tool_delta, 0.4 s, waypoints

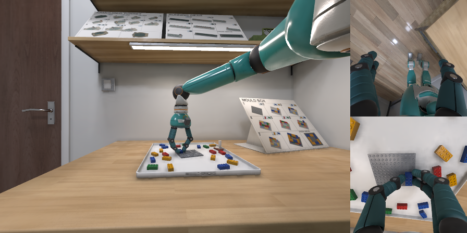R 23 134 488, -1 100 -1, -94 -1 -33, 12, tips 0 -15 146, 12 15 147, -12 14 147. L -377 -59 59, 0 100 0, 70 0 72, 126, tips 0 75 145, 12 -74 147, -12 -74 147. Base. Head -46 0. Camera 160, 0 0 100, 100 0 0

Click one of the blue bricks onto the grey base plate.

R500499499500500500488t500505499i500497499m500496499 L500500500 E501500
